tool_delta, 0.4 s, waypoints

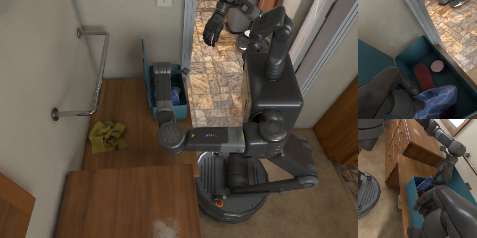R 208 724 1046, 0 100 -1, -49 -1 -87, 32, tips 15 23 124, 21 70 125, 4 71 125, -12 71 121, -28 73 109. L -38 846 815, 3 100 -9, 12 -9 -99, 0, tips 15 -36 125, 21 -50 125, 5 -50 126, -13 -47 121, -28 -49 109. Base. Camera 1021, 3 80 60, 100 -3 0

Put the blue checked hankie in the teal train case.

R500500500500500500499t500499500i500501500m500501500r500500500l500500500 L508423570494504500500t503469487i498517492m499509495r500500501l500499500
